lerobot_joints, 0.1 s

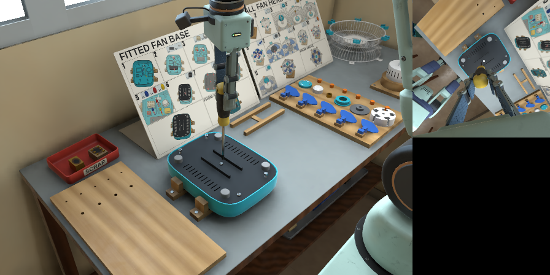R joints 7 16 -5 107 2 57 -78, 464 -84 1040, -1 0 -100, 91 -42 -1, 31. Torso joints 372. Base. Camera -25 461 1469, 57 -57 -59, -71 -70 -1
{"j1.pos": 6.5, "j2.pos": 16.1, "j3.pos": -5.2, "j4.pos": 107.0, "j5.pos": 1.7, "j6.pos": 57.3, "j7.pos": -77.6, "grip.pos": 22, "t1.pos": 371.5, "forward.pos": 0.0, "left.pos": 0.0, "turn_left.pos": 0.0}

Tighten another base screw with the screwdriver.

{"j1.pos": 11.0, "j2.pos": 22.7, "j3.pos": -1.7, "j4.pos": 97.1, "j5.pos": 0.4, "j6.pos": 60.0, "j7.pos": -100.0, "grip.pos": 16, "t1.pos": 371.6, "forward.pos": -0.1, "left.pos": 0.1, "turn_left.pos": 0.0}
